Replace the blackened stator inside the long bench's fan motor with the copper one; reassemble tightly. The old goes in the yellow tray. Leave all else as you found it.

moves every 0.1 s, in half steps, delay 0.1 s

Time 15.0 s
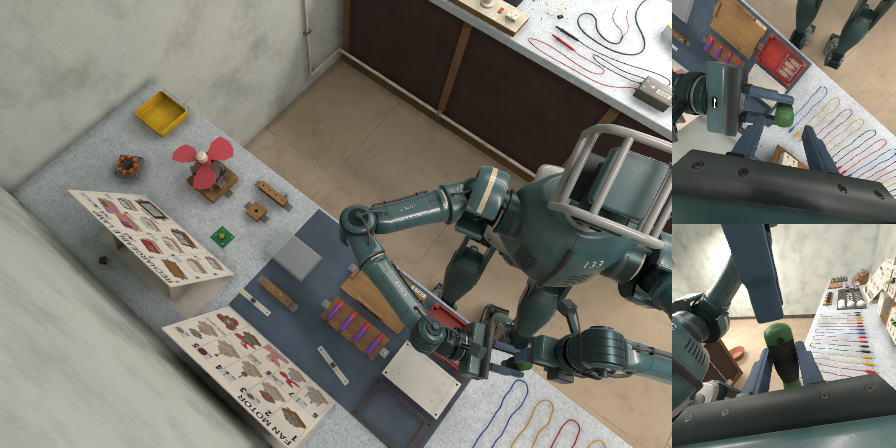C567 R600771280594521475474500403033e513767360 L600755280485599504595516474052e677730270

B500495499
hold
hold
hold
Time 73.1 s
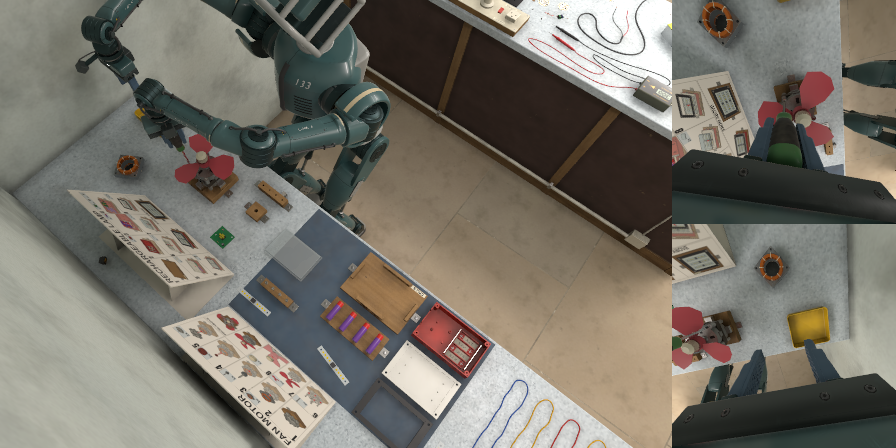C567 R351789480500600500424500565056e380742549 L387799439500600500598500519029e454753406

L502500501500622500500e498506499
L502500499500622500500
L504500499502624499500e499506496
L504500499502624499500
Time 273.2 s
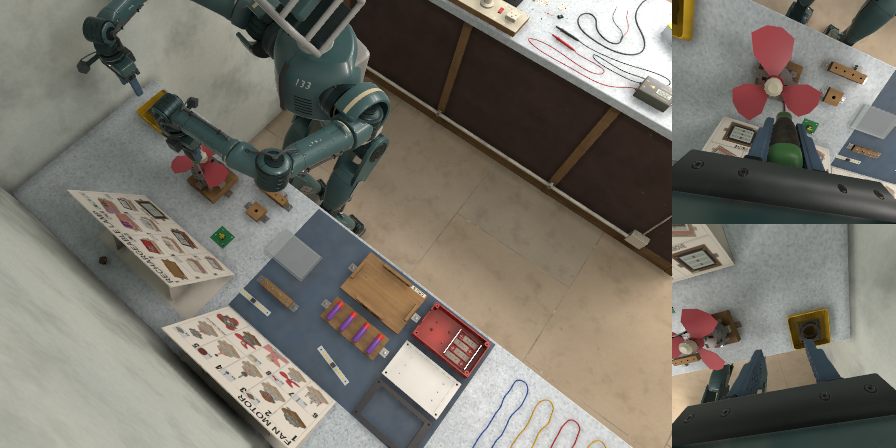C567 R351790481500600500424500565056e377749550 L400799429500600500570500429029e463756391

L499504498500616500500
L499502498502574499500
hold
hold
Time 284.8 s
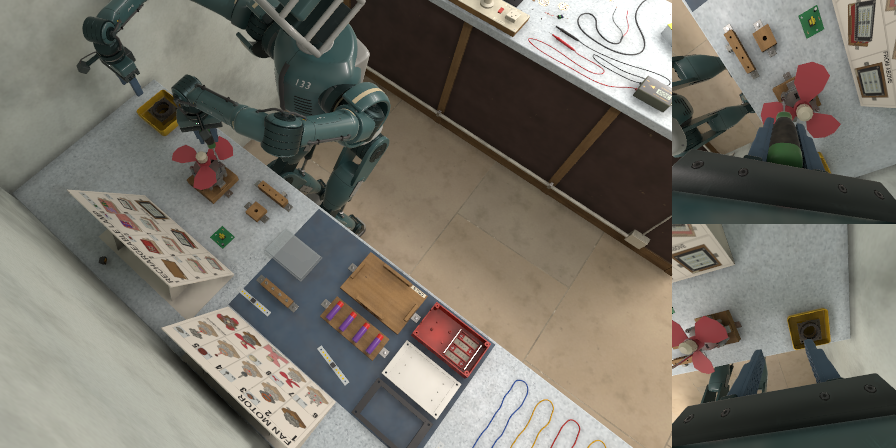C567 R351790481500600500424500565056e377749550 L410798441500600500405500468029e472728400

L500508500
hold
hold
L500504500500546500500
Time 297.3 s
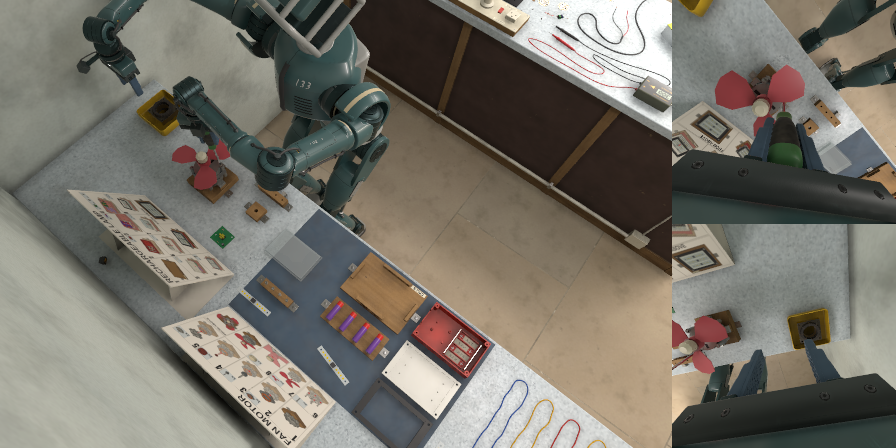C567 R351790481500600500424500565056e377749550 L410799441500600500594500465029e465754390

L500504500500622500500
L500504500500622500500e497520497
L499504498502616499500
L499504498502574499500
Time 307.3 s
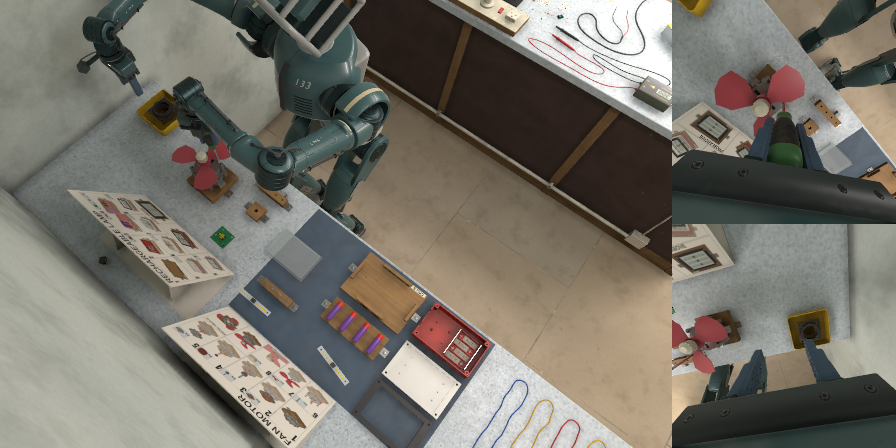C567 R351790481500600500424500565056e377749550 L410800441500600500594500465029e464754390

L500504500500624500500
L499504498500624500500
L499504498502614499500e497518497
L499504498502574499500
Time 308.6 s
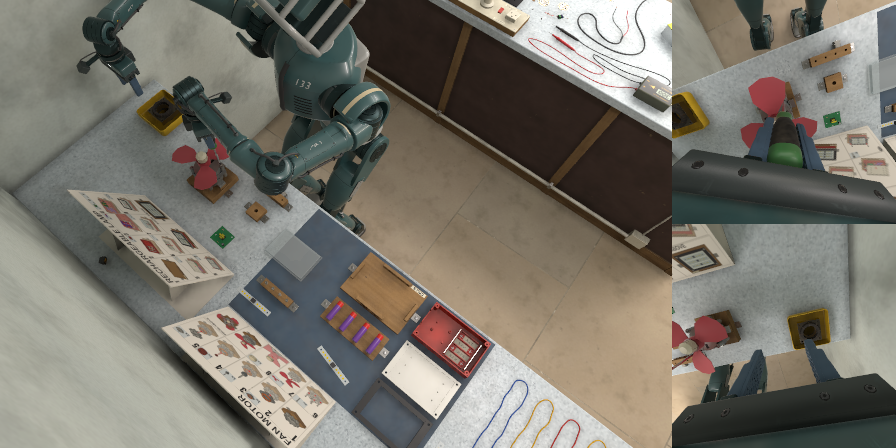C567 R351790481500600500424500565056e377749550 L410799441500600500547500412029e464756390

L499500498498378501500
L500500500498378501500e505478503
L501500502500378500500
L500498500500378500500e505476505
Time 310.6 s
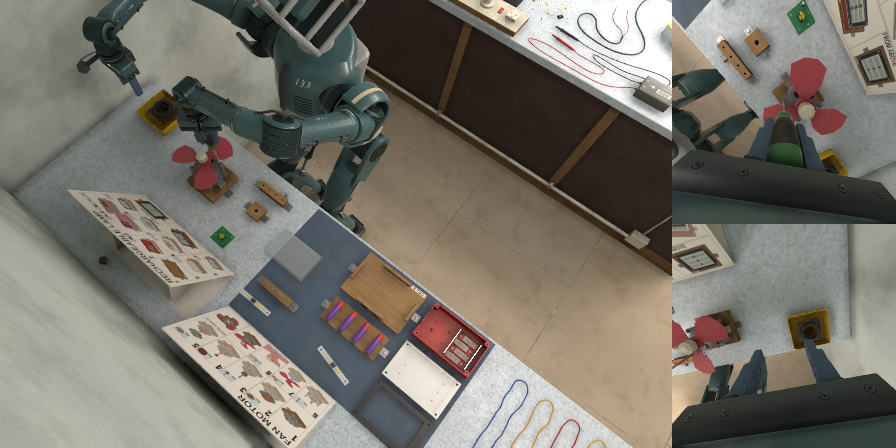C567 R351790481500600500424500565056e377749550 L410800441500600500401500486029e471730399

L500504500500578500500e495518489
L498504501500614500500
L498504499502620499500
L499504498502620499500e493532481
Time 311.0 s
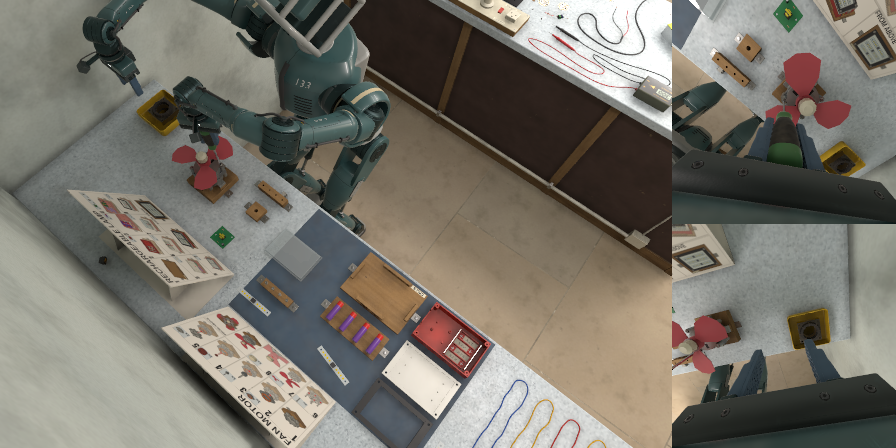C567 R351790481500600500424500565056e377749550 L410800441500600499407500538029e469735396

L499504498502620499500
L500504500500620500500
L500504500500620500500e491530488
L499504498502622499500
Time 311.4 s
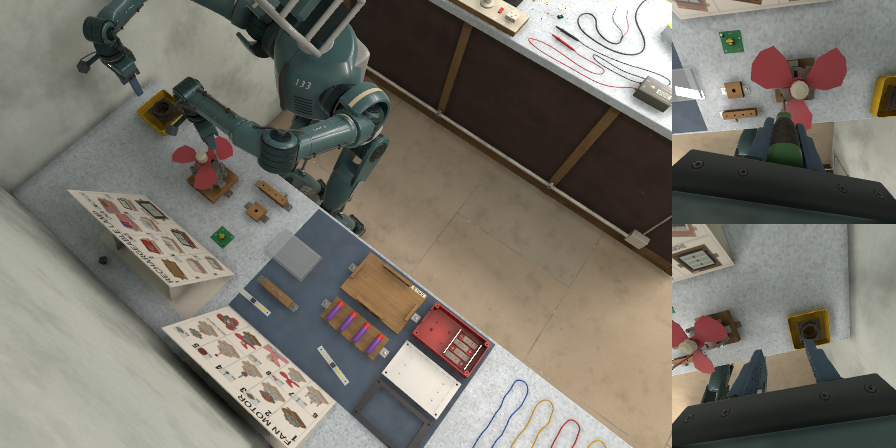C567 R351790481500600500424500565056e377749550 L410800441500600500468500595029e468741393

L499504498502622499500e493528489
L500504500500622500500
L500504500500622500500
L500504500502622499500e494524493
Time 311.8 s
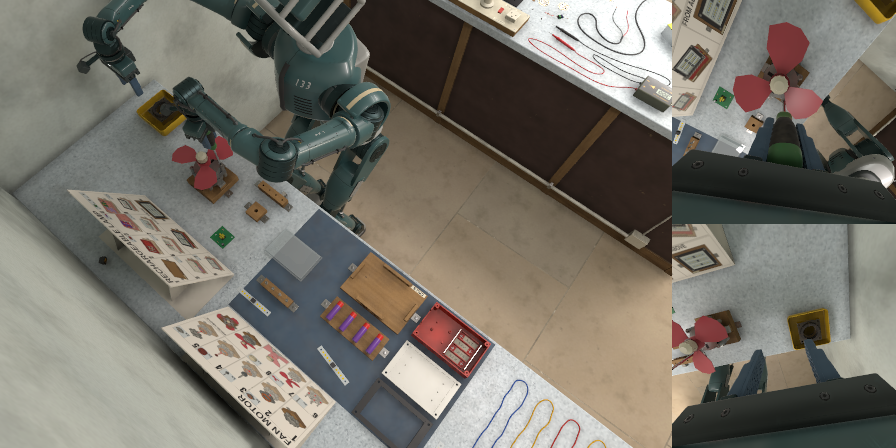C567 R351790481500600500424500565056e377749550 L410800441500600500552500586029e466747391

L499504498502614499500
L500504500500574500500
L500504500500532500500
hold
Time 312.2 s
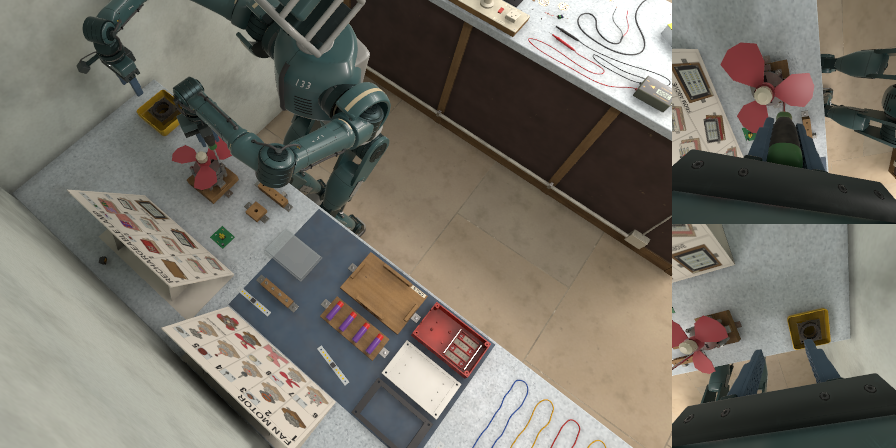C567 R351790481500600500424500565056e377749550 L410800441500600500592500539029e466749391

hold
L499504498500536500500
L499504498500568500500
L499504498500582500500e497514497
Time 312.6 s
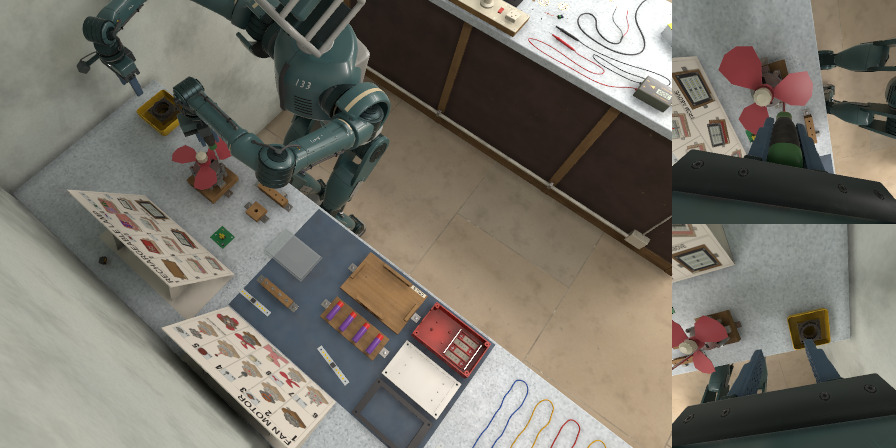C567 R351790481500600500424500565056e377749550 L410800441500600500597500524029e465751390

L500504500500580500500
L500504500500554500500
hold
hold
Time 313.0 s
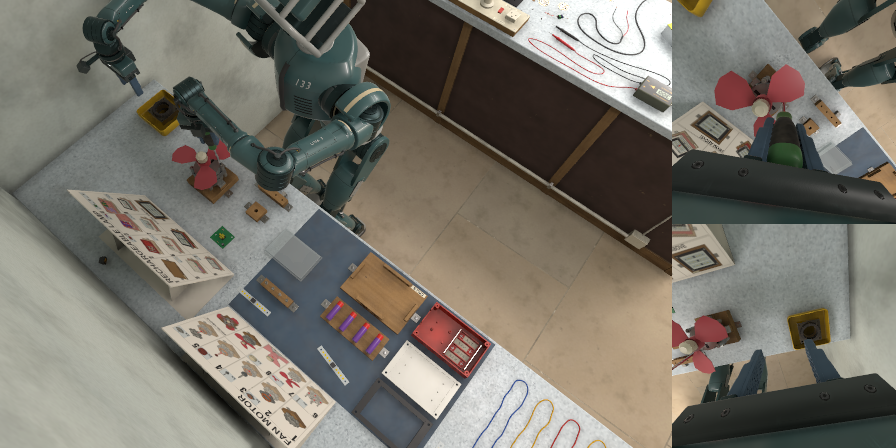C567 R351790481500600500424500565056e377749550 L410800441500600500599500484029e465752390

hold
R512494489491490496500 L500492500500498500500
R525488477479478491500 L499480498500490500500
R539482469469466485500 L499456498
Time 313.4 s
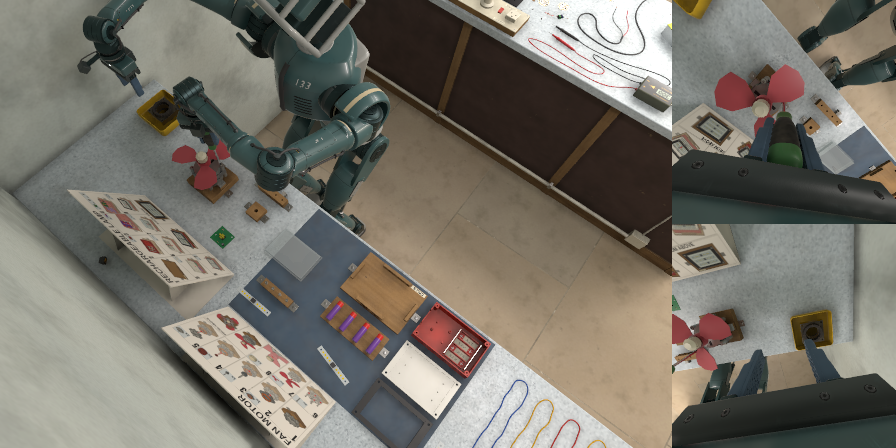C567 R354789479504600493420507559056e377750552 L410798441500600500599500487029e465751390

R549478465464460480500 L500444500
R552476462462458481500 L500442500500512500500e503470512
R552476462460458481500 L500444500500526500500e504472509
R552474462460458480500 L501440496501540504500e507478504
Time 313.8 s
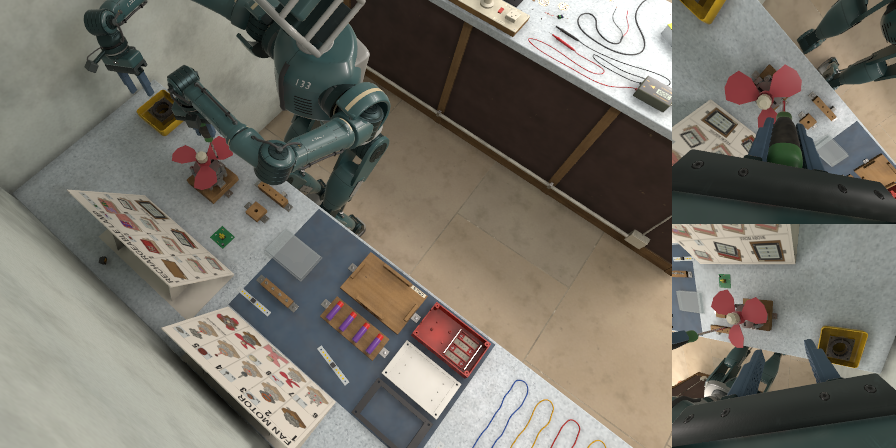C567 R365784471523593470409531527056e377754555 L410786441500600500598500479029e466746392

R552474462461458479500 L505440488503550505500e513486495
R552476462461458479500 L507458480507552511500e524500475
R554474463460458481500 L510480475510548516500
R553476464456464489500 L510494475510538516500
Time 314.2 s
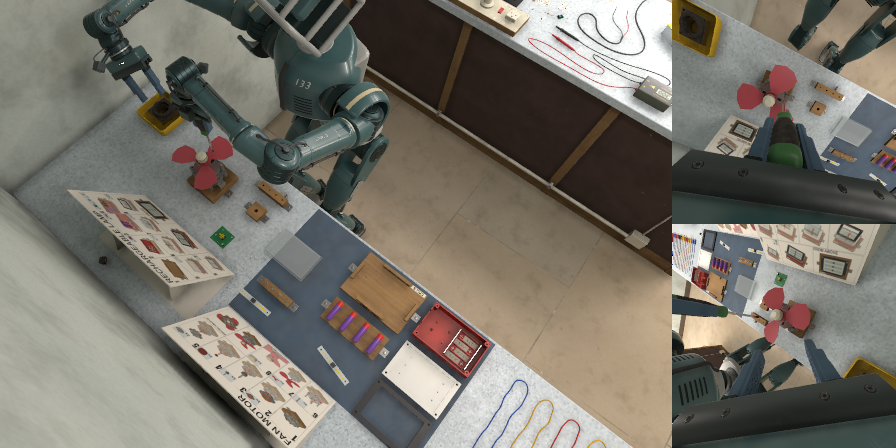C567 R376779463547577456412547487056e376758554 L412777437492600505584509446029e470746388

R552476462449470495500 L508496481507528513500
R550478462446474498500 L504498491503516505500
R550480462444474500500
R550480462444476500500e500522506 L500500500500500500500
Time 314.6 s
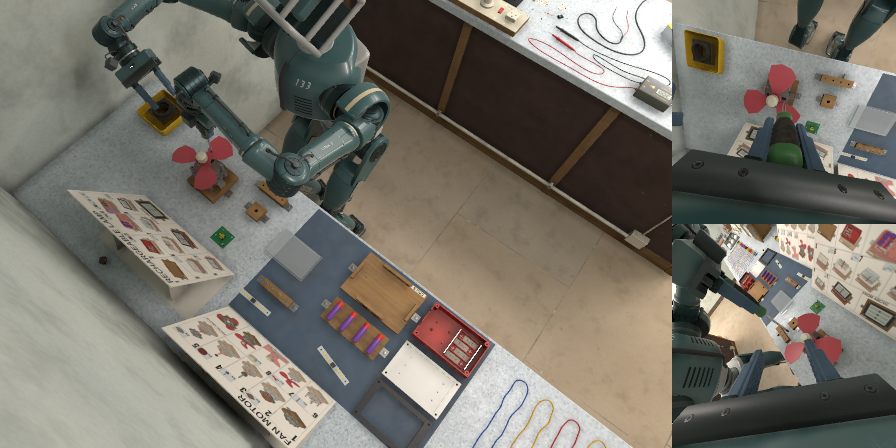C567 R387774455559556442420536453056e375764555 L413777435488599510575515435029e473748384

R551478464444476500500
R551478464445476502500
R551480466445478502500
R542484472454482499500
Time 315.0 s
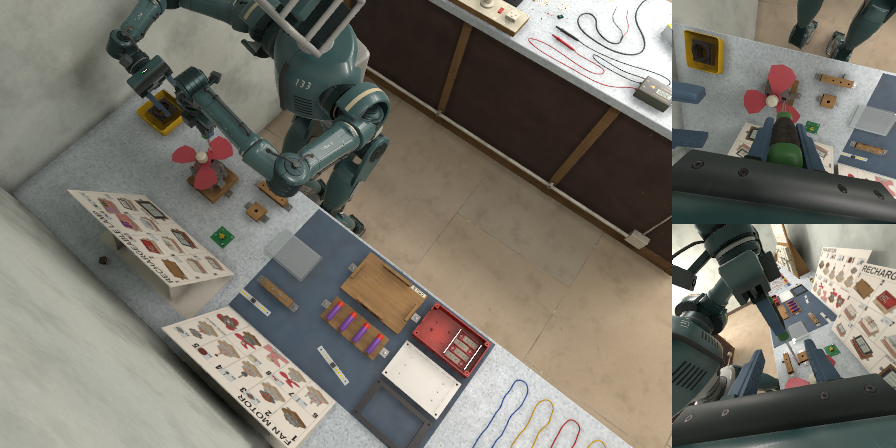C567 R398769447570531435430511430056e374770554 L413777435488599510575516436029e473748384

R530486482467486498500
R516492490482492501500
R505498497
hold
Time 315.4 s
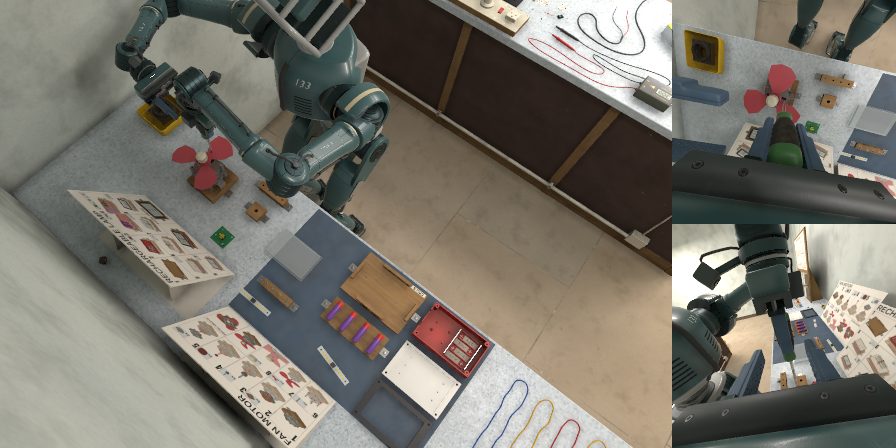C567 R402768444574521436435500424056e373773552 L413777435488599510575516436029e473748384

hold
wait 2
B500502501
B500505502
B499508503
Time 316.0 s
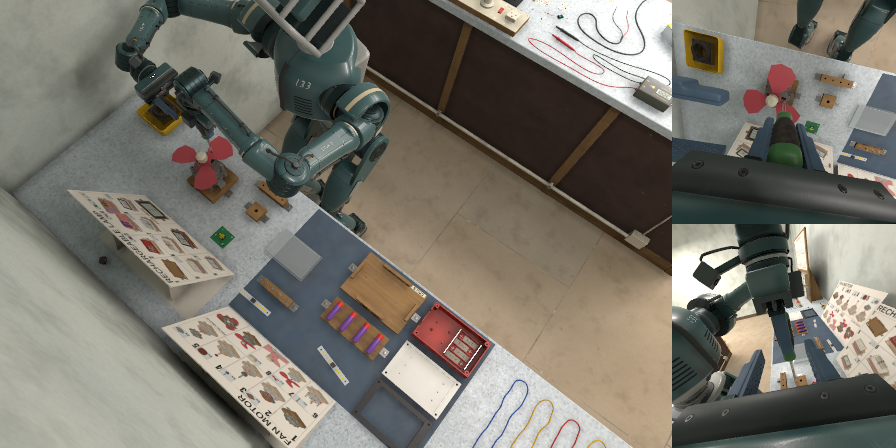C567 R402768444574521436435500424056e374773551 L413777434488599510575515436029e474748383

B499510503
B499511504
B499513505
B498515505
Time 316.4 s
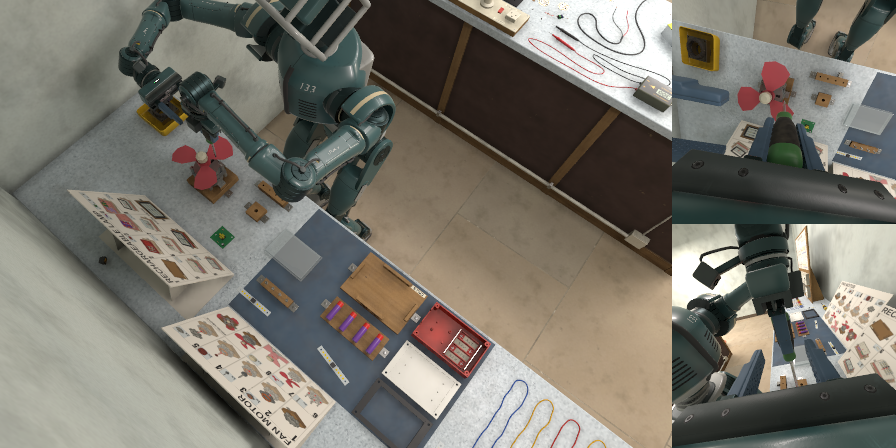C567 R406768439575521437436500424056e376773546 L417777430488599510576516437029e479748380

B498517506
B498519507
B498520508
B498522508
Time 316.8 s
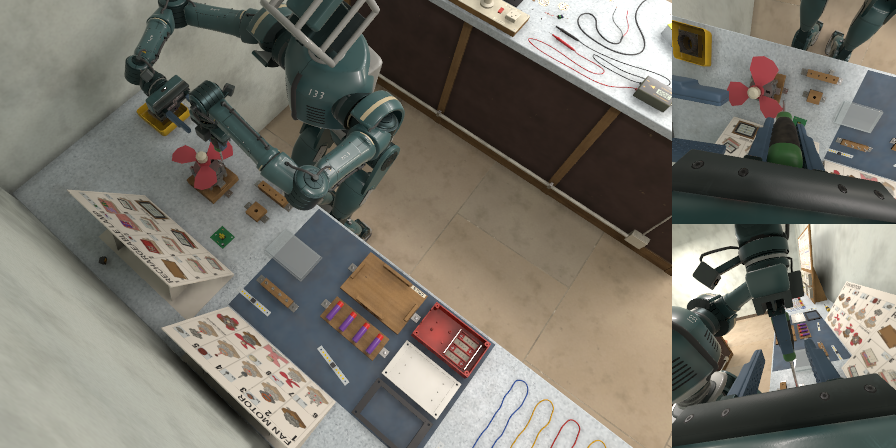C567 R413768432576521438437500422056e381773538 L425777423488599510577516438029e487748374

B498524509
B498526509
B497528510
B497529510
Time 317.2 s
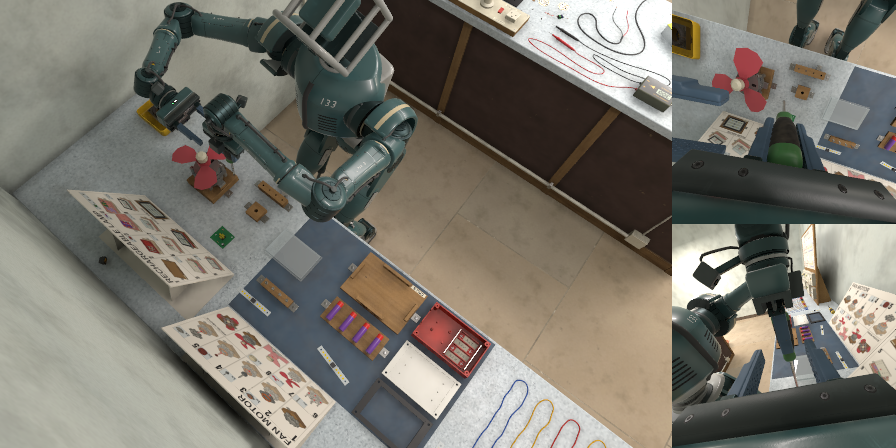C567 R423768422578521441439500421056e388773527 L434777413487599509579516440029e498748366

B497530511
B497532512
B497533512
B497534512
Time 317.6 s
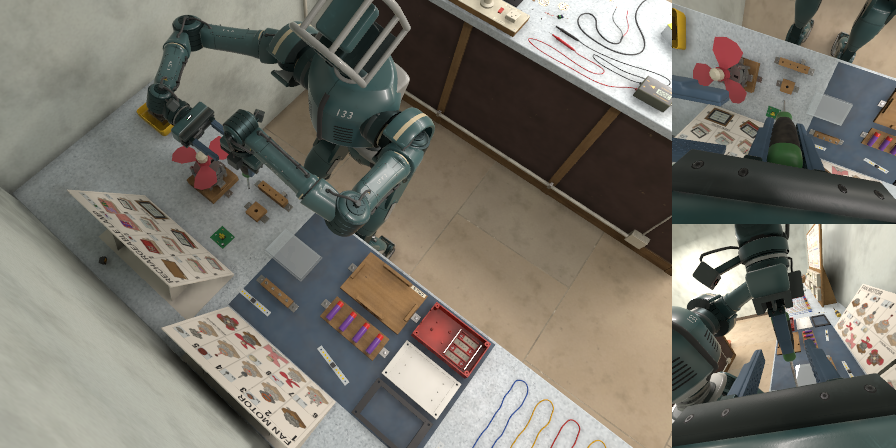C567 R435768410580521443442500419056e396773514 L447777401487599509581516443029e512748357

B496535513
B496537514
B496538514
B496538514
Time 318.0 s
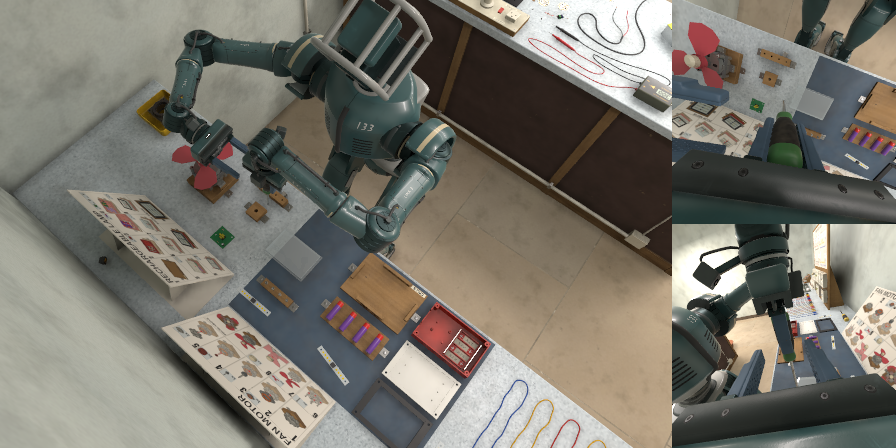C567 R449768397582521446445500416056e406773499 L461777389487599508583516446029e528748347

B496539514
B496540514
B496540514
B496540515
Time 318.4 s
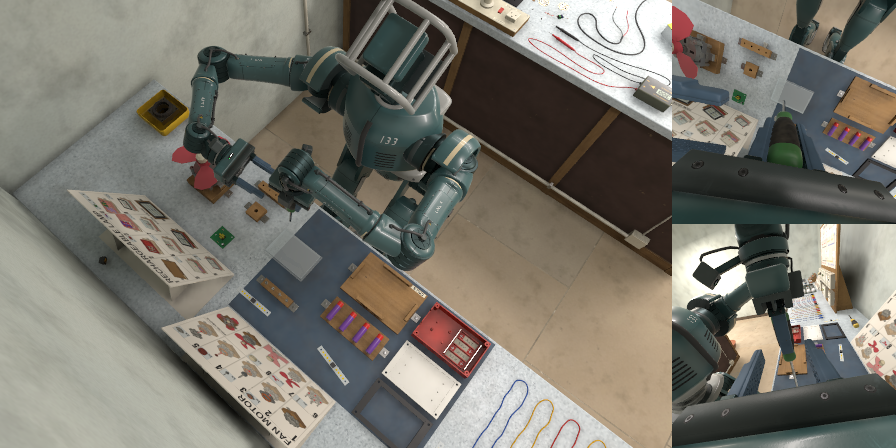C567 R466768383584521450449500414056e418773484 L478777376486599508585516450029e547748336

B496541515
B496542515
B496542515
B496541515
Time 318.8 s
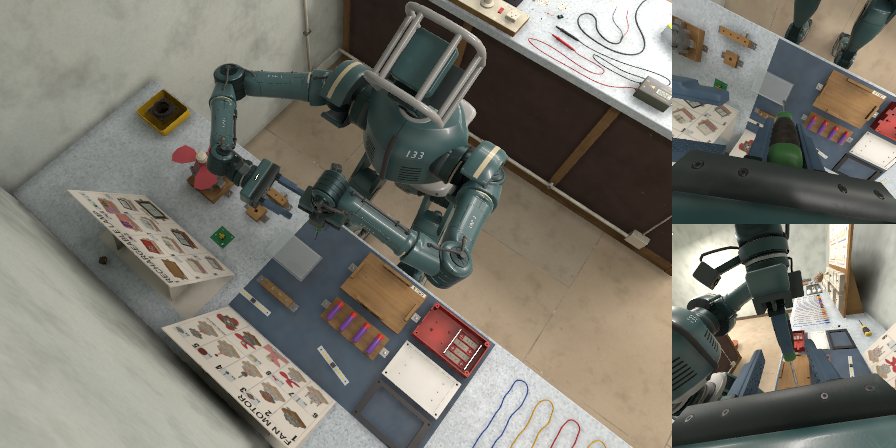C567 R483768369586521454453500412056e432773468 L496777363486599507587516454029e566748326

B496541515
B495541515
B495542515
B496541515
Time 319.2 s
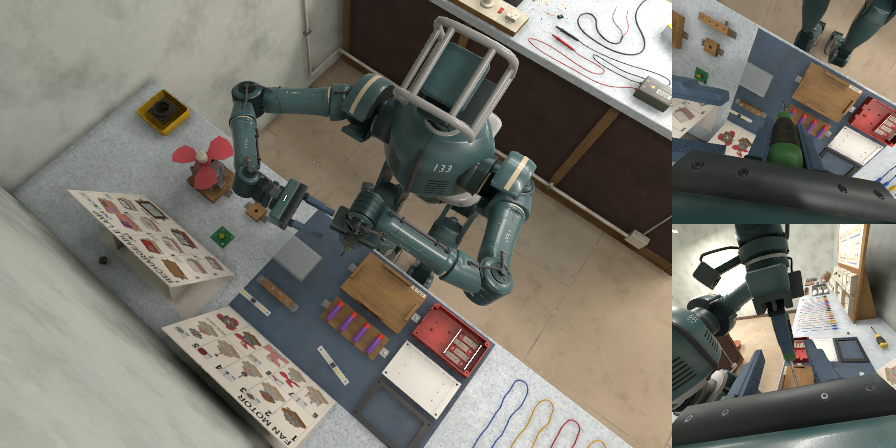C567 R501768357588521458457500410056e445773453 L515777351486599506589516458029e586748318

B496540515
B496540515
B496539514
B496539514
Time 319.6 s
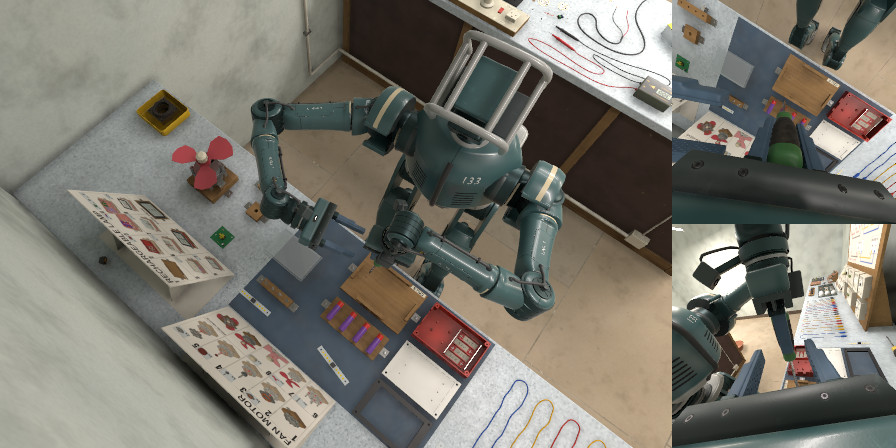C567 R520768345590521462461500408056e459773439 L533777340485599506591516462029e606748310

B496538514
B497537513
B497535513
B497534513
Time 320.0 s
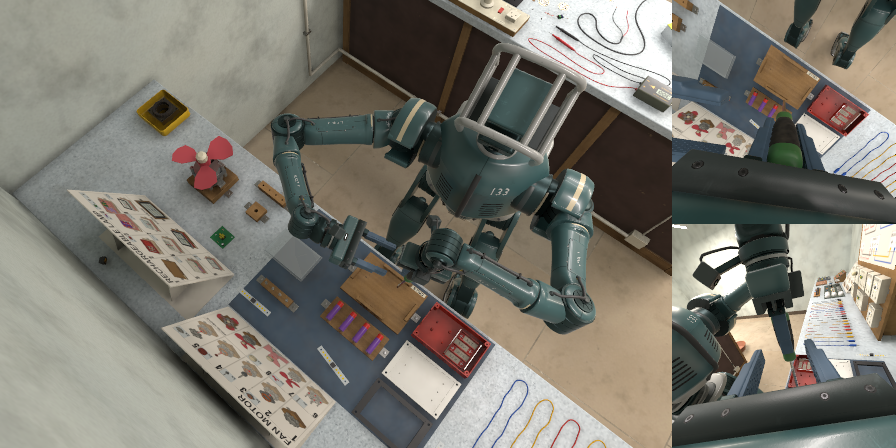C567 R537768335591521465464500407056e473773426 L550777330485599505592516465029e625748303

B496533512
B496532511
B497531511
B498529511
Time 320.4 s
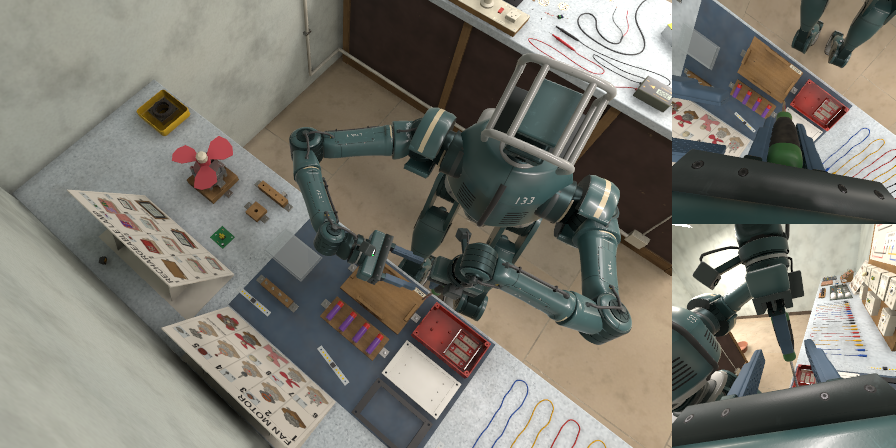C567 R552768327593521468468500405056e485773416 L566777323485599505594516469029e641748298

B498528510
B497526509
B497524509
B498522509
